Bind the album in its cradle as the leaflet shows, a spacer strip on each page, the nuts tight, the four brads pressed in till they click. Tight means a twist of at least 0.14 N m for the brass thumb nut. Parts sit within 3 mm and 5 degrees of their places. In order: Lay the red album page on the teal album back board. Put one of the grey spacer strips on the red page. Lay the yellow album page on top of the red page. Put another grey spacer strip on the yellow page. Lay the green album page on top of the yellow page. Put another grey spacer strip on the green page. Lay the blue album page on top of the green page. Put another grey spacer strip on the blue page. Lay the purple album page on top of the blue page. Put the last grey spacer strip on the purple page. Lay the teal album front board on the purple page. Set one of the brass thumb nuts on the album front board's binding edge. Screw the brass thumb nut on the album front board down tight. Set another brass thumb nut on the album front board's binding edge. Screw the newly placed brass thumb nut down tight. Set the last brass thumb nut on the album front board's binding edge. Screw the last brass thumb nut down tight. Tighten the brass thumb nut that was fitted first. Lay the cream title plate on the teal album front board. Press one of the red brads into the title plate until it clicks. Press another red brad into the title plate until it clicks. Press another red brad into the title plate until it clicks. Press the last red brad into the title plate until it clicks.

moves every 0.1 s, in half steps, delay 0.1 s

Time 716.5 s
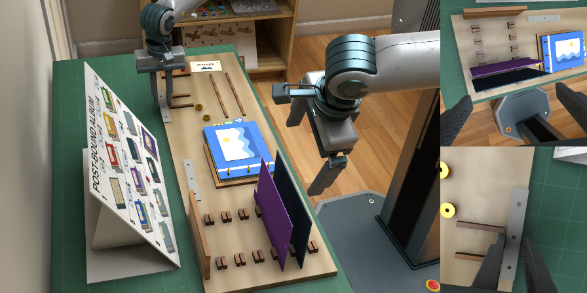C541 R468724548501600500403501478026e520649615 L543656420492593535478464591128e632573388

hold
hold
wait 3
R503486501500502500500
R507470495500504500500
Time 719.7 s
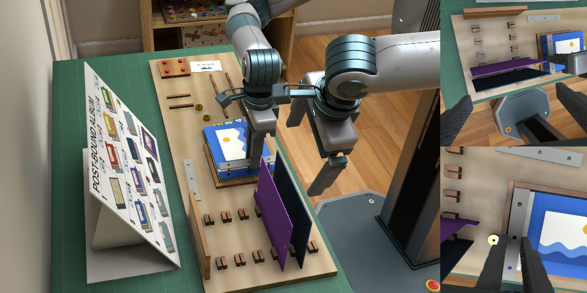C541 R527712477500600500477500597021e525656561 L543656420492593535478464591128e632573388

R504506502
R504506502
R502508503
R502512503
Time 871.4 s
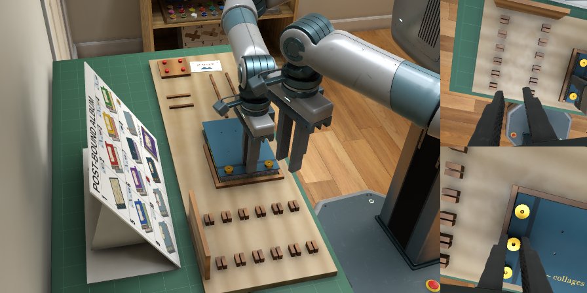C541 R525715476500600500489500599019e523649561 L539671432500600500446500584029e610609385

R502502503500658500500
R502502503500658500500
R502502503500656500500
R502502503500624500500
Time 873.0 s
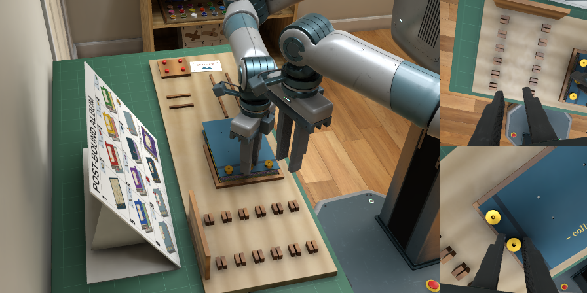C541 R525716476500600501533500594027e523650561 L539671432500600500446500584029e610609385

R502498503499344498500
R499498503499344498500
R499498503500344500500
R502498503500344500500
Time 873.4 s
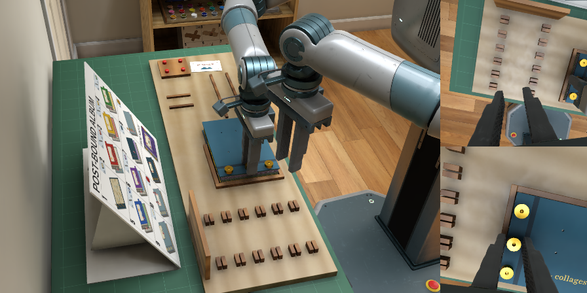C541 R525716476500600500451500587027e522646561 L539671432500600500446500584029e610609385

R501496502498344501500
R502498503499344498500
R501498502499344498500
R499498503500344500500
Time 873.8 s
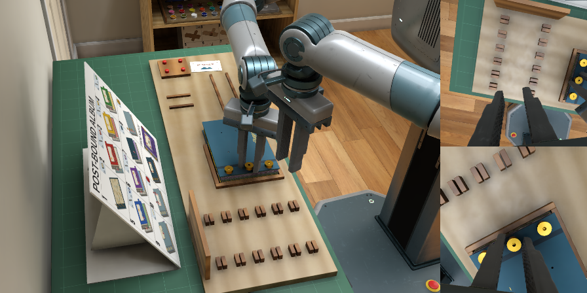C541 R525716476500600500402500520027e521642561 L539671432500600500446500584029e610609385

R502498503500344500500
R502498503500344500500
R502498503500344500500
R501496502500344500500
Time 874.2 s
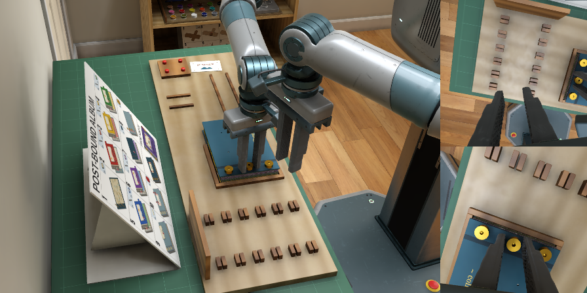C541 R525716476500600500421500439027e521639560 L539671432500600500446500584029e610609385

R501498502500342500500
R502498503500342500500
R501498502500344500500
R501498502500344500500
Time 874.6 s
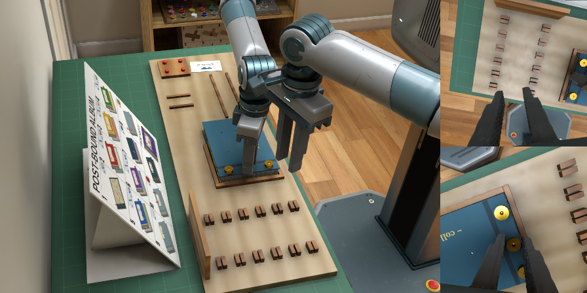C541 R525716476500600500495500400027e521636560 L539671432500600500446500584029e610609385

R501498502500344500500
R502498503500344500500
R502498503500344500500
R502498503500344500500
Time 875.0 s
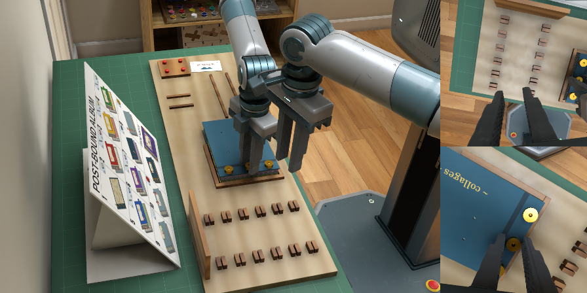C541 R525716476500600500572500430027e520634560 L539671432500600500446500584029e610609385

R499498503500364500500
R501498502500410500500
R501498502500454500500
hold
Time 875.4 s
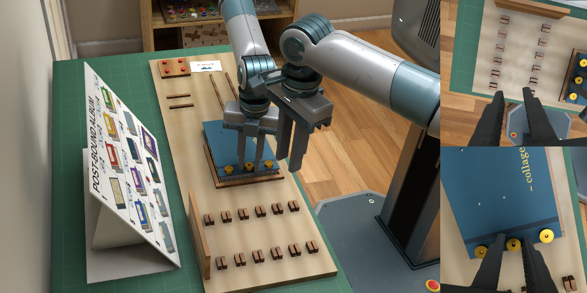C541 R525716476500600500600500490027e520633560 L539671432500600500446500584029e610609385

hold
hold
hold
R502496503500500500493
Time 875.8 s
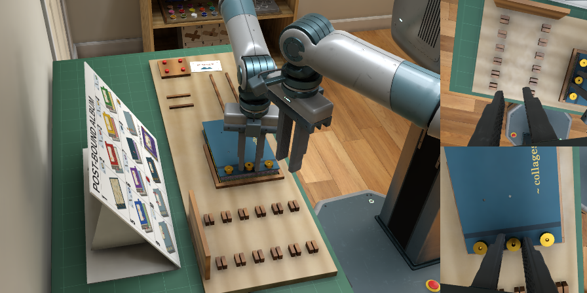C541 R525716476500600500600500494027e520633560 L539671432500600500446500584029e610609385

hold
R502498503500500500493
hold
R502498503500522500493
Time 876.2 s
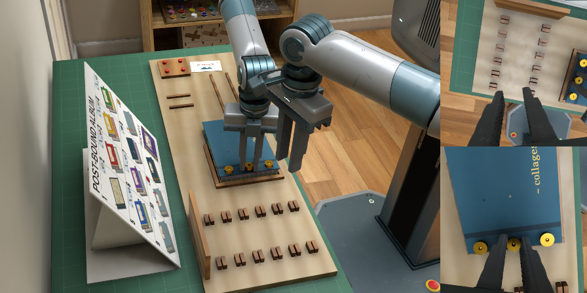C541 R525716476500600500600500495020e520633560 L539671432500600500446500584029e610609385

R502498503500566500500
R502498503500610500500
R502498503500638500500
R502498503500650500500
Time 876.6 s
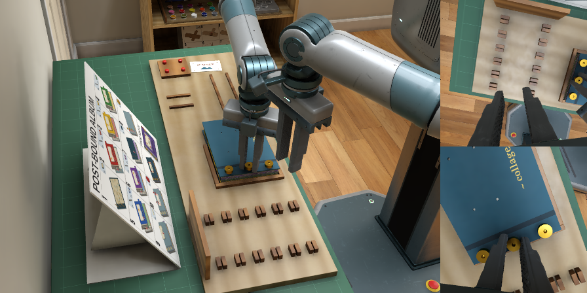C541 R525716476500600500587500450020e520634560 L539671432500600500446500584029e610609385

R502498503500654500500
R501498502500656500500
R501498502500656500500
R501498502500656500500
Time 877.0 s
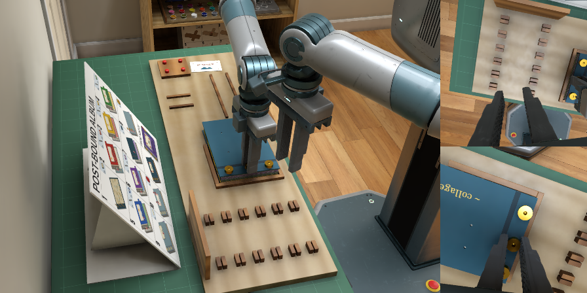C541 R526716476500600500520500402019e521636560 L539671432500600500446500584029e610609385

R499498503500656500500
R499498503500656500500
R499498503500656500500
R499498503500656500500
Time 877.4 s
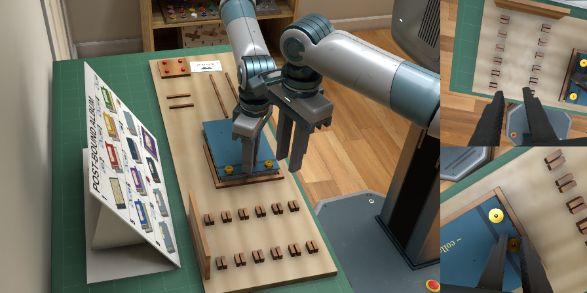C541 R525716476500600500439500421019e521638560 L540671432500600500446500584029e610609385

R502498503500658500500
R502498503500658500500
R502498503500656500500
R502498503500656500500
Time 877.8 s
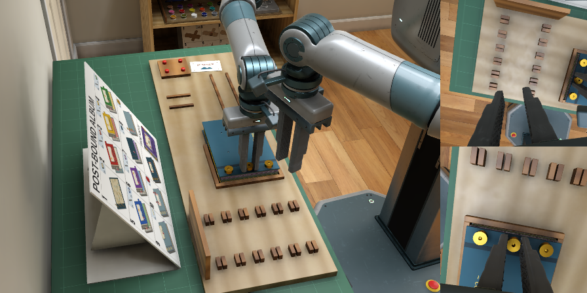C541 R525716476500600500400500494019e521641561 L539671432500600500446500584029e610609385

R502498503500656500500e506528498
R502498503500656500500
R502498503500656500500
R502498503500656500500
